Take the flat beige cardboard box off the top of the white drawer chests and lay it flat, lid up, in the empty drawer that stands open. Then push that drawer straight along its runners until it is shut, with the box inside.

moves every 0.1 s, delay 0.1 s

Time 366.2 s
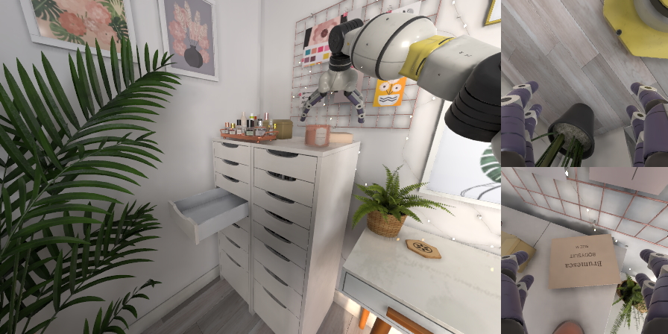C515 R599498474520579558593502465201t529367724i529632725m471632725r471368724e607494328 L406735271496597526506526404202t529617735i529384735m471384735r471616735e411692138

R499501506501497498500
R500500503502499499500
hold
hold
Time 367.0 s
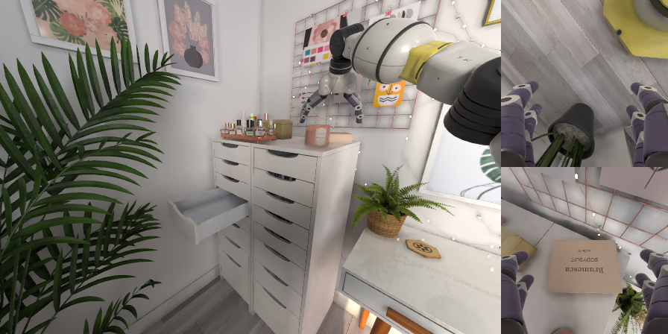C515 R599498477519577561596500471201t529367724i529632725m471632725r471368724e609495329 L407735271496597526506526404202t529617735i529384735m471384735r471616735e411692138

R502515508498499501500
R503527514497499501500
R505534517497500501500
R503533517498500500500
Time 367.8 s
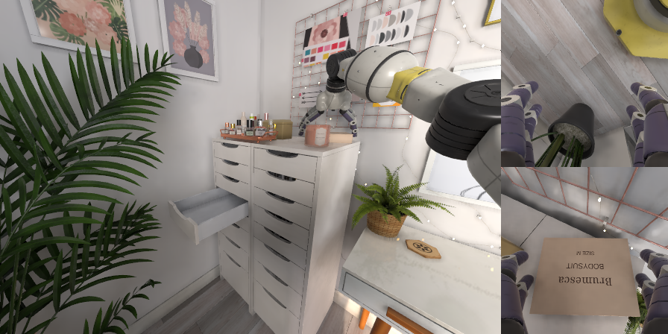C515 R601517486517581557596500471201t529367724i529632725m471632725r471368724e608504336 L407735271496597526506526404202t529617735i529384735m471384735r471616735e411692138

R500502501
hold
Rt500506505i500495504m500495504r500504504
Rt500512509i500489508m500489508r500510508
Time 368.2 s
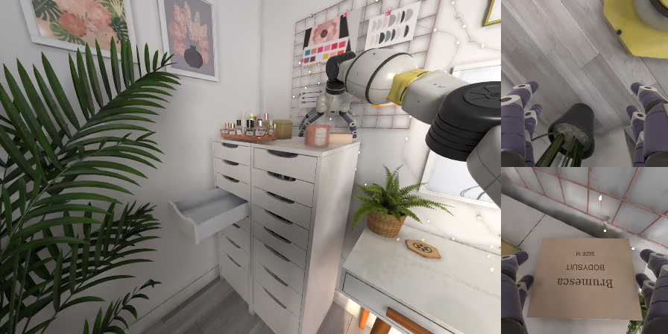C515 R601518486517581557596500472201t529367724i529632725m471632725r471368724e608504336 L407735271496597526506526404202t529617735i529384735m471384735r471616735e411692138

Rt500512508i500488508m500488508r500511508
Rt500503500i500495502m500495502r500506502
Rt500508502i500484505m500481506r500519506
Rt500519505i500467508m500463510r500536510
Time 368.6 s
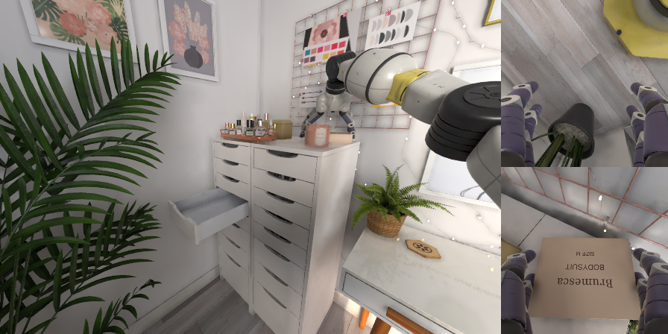C515 R601518486517581557596500472201t529378731i529621732m471625730r471374729e608504336 L407736271496597526506526404202t529617735i529384735m471384735r471616735e411692138

Rt500529507i500454509m500450511r500550511
Rt500522505r500548511
Rt500509502i500475504m500460510r500543511
Rt500502501i500486503m500470509r500532510
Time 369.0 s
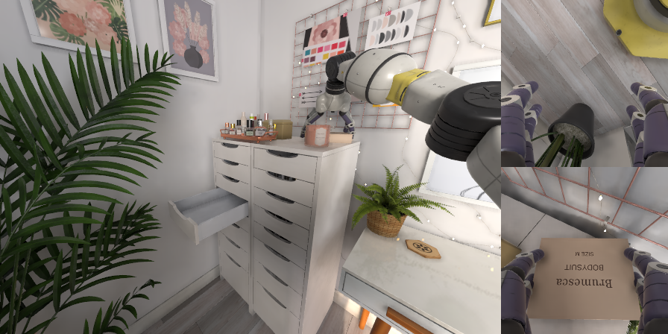C515 R601518486517580557596500472180t530397737i529602737m471619731r471377729e608504336 L407736271496597526506526404202t529617735i529384735m471384735r471616735e411692138

Rt500495498i500496501m500480507r500523508
Rt500489496i500506498m500490504r500514506
Rt500484495i500514496m500497502r500507504
Rt500487496i500516495m500498501r500505503
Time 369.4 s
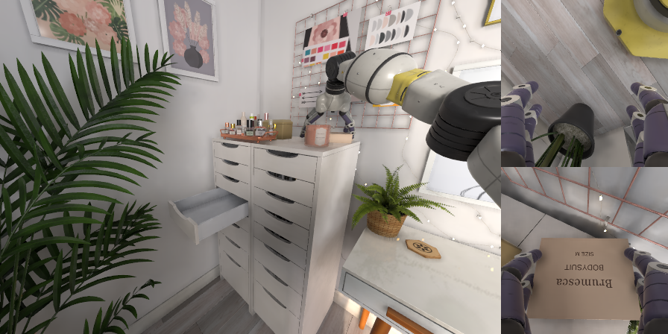C515 R601518486517580557596500472189t530389734i529604737m471622730r471375729e608504336 L407736271496597526506526404202t529617735i529384735m471384735r471616735e411692138

Rt500495500i500512497m500497503r500507505
Rt500499501m500495504r500509506
R501501499500502500500m500493505r500510506
R501501498500503500500m500491505r500512506
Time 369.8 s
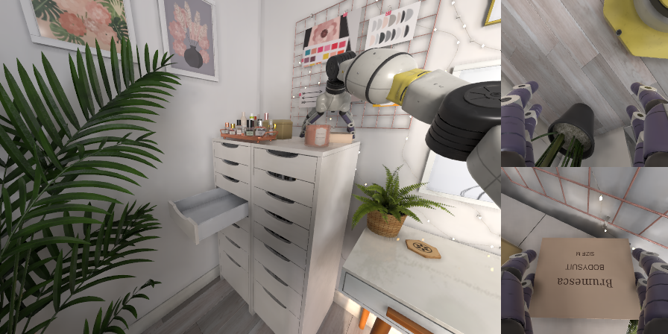C515 R601517486517581557596500472201t530380733i529620733m471626730r471374730e608504336 L407736271496597526506526404202t529617735i529384735m471384735r471616735e411692138

Rm500489505r500514506
Rm500487505r500515506
R500500500500500500500m500485506r500516506
Rm500484506r500517507
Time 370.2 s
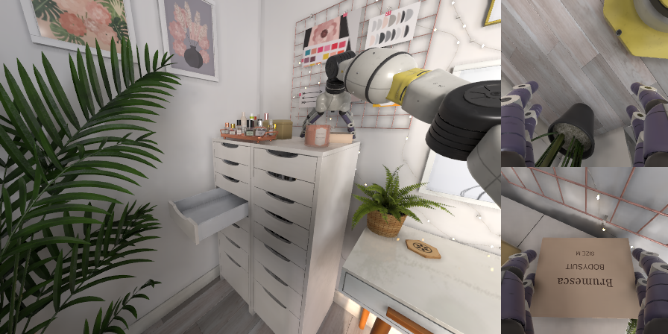C515 R601517486518581556595500470201t530380733i529620733m471626731r471374731e608504336 L407736271496597526506526404202t529617735i529384735m471384735r471616735e411692138

Rm500483506r500518507
Rm500482507r500519507
Rm500481507r500520507
Rt500501501i500499501m500485506r500518507
R500501500500501500500t500502500i500496501m500486505r500514505
R501501498501503500500t500511503i500484505m500476508r500524508
R501501496501506499500t500519505i500471508m500463511r500537511
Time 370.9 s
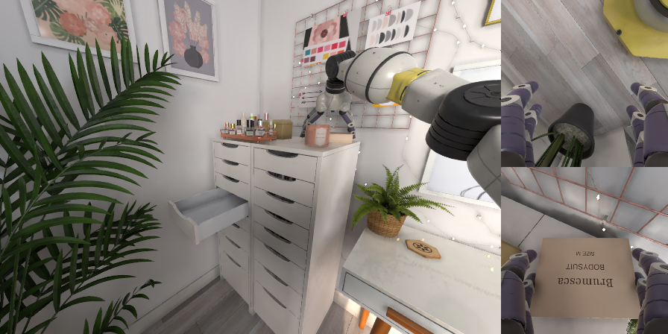C515 R601517486518581556595500469201t530381734i529618733m471626730r471376731e608504336 L407735271496597526506526404202t529617735i529384735m471384735r471616735e411692138

R502500494501508499500t500519505i500470507m500459511r500541511
R501501494501510499500t500511503i500481504m500462511r500539511
R503501493501511499500t500504501i500485503m500466510r500537511
R502501492502511499500t500497499i500495501m500476508r500528509
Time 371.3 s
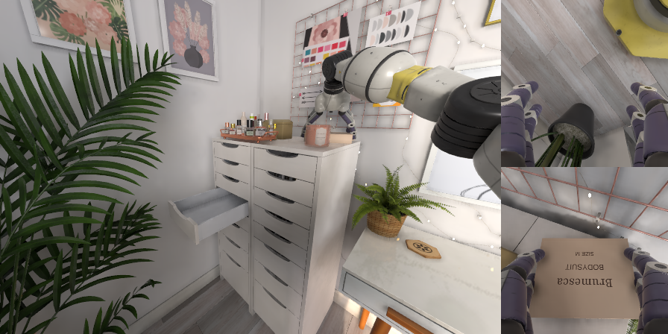C515 R602517483524580555591500460179t529397738i529603738m471622731r471376731e609502334 L407736271496597526506526404202t529617735i529384735m471384735r471616735e411692138

R501501492502511499500t500493498i500502500m500482507r500522508
R502501491501511499500t500490497i500507498m500487505r500518507
R501501493501511499500t500488497i500516495m500494503r500509504
R502501493501511499500i500513496m500492504r500510505
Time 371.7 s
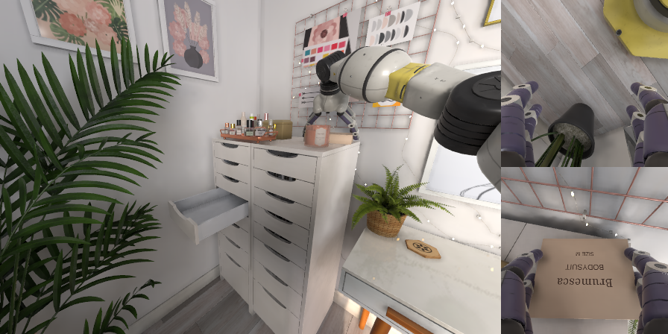C515 R604517480534578553584500446188t529391736i529605738m471623731r471375730e608500333 L407736271496597526506526404202t529617735i529384735m471384735r471616735e411692138

R502501494501509499500i500508498m500490505r500512506
Rm500488507r500514507
Rm500486507r500515507
Rm500483507r500517507
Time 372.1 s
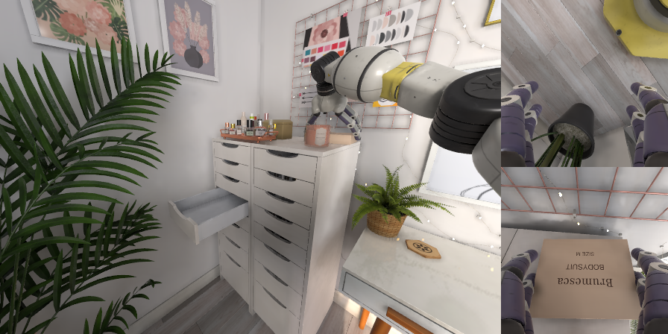C515 R605517477540577550578500437201t529383734i529618734m471626730r471374731e605500333 L407736271496597526506526404202t529617735i529384735m471384735r471616735e411692138

R500500500m500481507r500520508
Rm500480507r500521508
R500501501m500479507r500523508
R500501501m500478508r500525509
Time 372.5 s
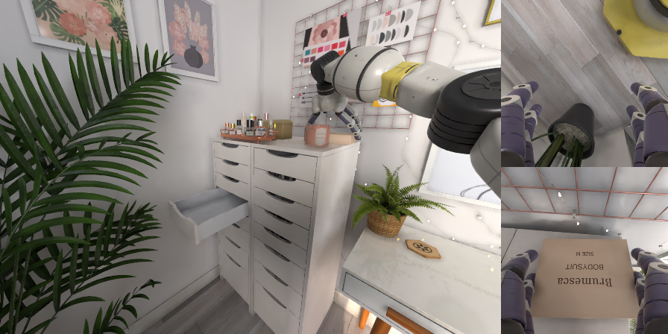C515 R605517477540577549577500437201t529383734i529618734m471624732r471374731e605500334 L407736271496597526506526404202t529617735i529384735m471384735r471616735e411692138

Rm500477508r500526509
Rm500475509r500527509
R500501499500502500500m500474509r500529509
R501501497501504499500m500472510r500530510
R501501496501507499500m500471510r500531510
R502502494501510499500m500469510r500532510
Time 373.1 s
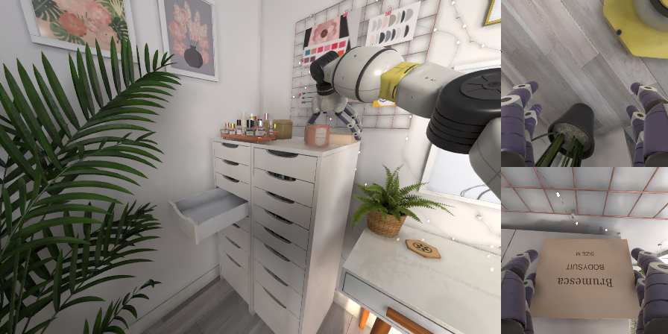C515 R605517477542577549576500435201t529383734i529618734m471625731r471376731e604500333 L407736271496597526506526404202t529617735i529384735m471384735r471616735e411692138

R501503494501511499500m500468511r500533511e488506507
R501502493501512498500m500466511r500534511e487508506
R503503494501512498500m500465511r500535511e483507507
R501504494501511498500m500463511r500537511e481506506
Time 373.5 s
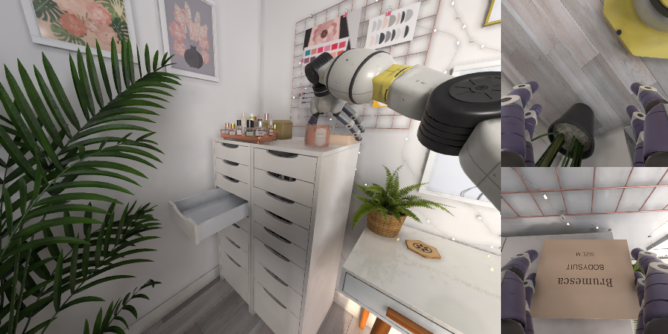C515 R606517474549576543566501425201t529383734i529618734m471624731r471376731e600501335 L406736271496597526506526404202t529617735i529384735m471384735r471616735e411692138

R501504495501510498500m500462512r500538512e484506503
R502504497501507498500t500493496i500506496m500468509r500532509
R500504499501505499500t500482488i500517488m500482502r500520503
R501504500t500484490m500484501r500517502
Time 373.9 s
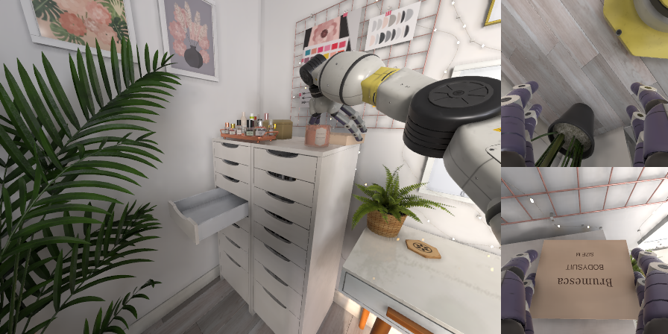C515 R607516471555574538557500418201t529381733i529619734m471624731r471376731e594503337 L407736271496597526506526404202t529617735i529384735m471384735r471616735e411692138

Rm500487500r500515501
Rm500490501r500510501
Ri500501500m500493502r500507502
Rm500495502r500504502
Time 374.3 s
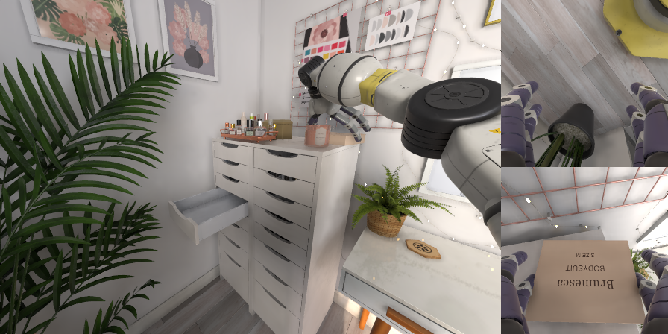C515 R607517471556574537555501416201t529365723i529634723m471622727r471379727e593503337 L407735271496597526506526404202t529617735i529384735m471384735r471616735e411692138

Rm500498502r500501501
Rm500500501r500499500
Rm500502501r500497500
Rm500503500r500495499
Rm500504499r500494498
Rm500506498r500493497
R500499500m500507497r500493497
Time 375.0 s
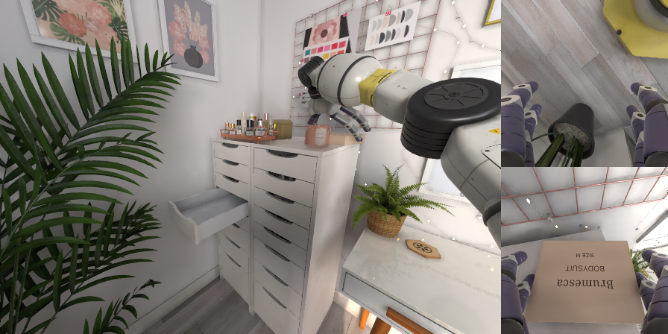C515 R607517471556574537555500416201t529365723i529634723m471627727r471373726e593503337 L407735271496597526506526404202t529617735i529384735m471384735r471616735e411692138

R499493499500498500500m500506497
R497486497499496500500
R497480494499492501500
R498477493499487501500
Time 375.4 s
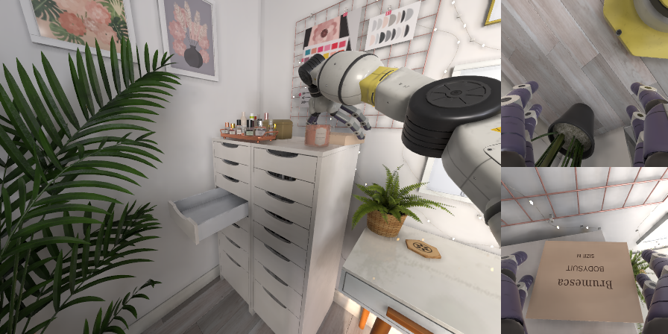C515 R606515470556574538557500418201t529365723i529634723m471634723r471367723e593502337 L407735271496597526506526404202t529617735i529384735m471384735r471616735e411692138

R503478491500484501500
R504482491499482502500
R505485490499480503500
R506486491499480503500
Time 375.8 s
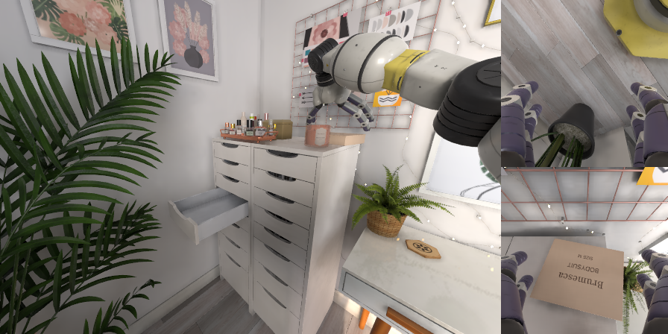C515 R606506468547575548573498431201t529365723i529634723m471634723r471366723e607495329 L407736271496597526506526404202t529617735i529384735m471384735r471616735e411692138

R507488491499480503500
R506490493498480503500
R506491493498480503500
R507491492498481503500
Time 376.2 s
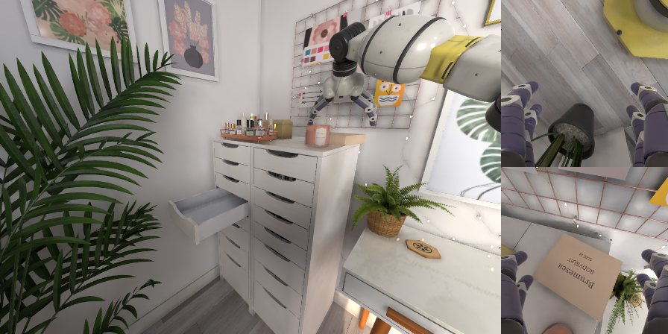C515 R607501465530576557589498455201t529365723i529634723m471634723r471366723e625493322 L407736271496597526506526404202t529617735i529384735m471384735r471616735e411692138

R507492493498481502500
R507494494498481502500
R507495494498481502500
R507495493498481502500
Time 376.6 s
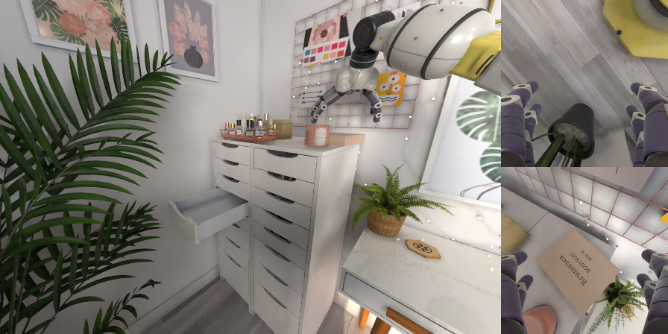C515 R609498462515578560598499478201t529365723i529634723m471634723r471366723e636496319 L407735271496597526506526404202t529617735i529384735m471384735r471616735e411692138

R507495494498481501500
R508497495498482501500
R507498495498482501500
R507499494498482500500
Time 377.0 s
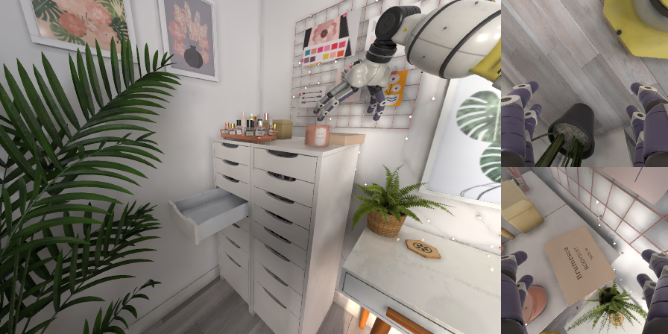C515 R611496459494580559599499510201t529365723i529634723m471634723r471366723e642499318 L407736271496597526506526404202t529617735i529384735m471384735r471616735e411692138

R507499495498482500500
R506500495498482500500
R505501496498484500500
R504503497498488500500
